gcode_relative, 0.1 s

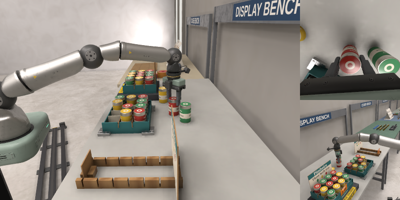R 762 51 71, 0 -1 -100, 46 -89 0, 51. Base. Camera 467 -835 449, 18 91 -36, 98 -21 -5

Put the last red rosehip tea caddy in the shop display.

G91 G1 X0.0 Y0.2 Z5.0 A0.0 B0.0 C0.0 S40.8
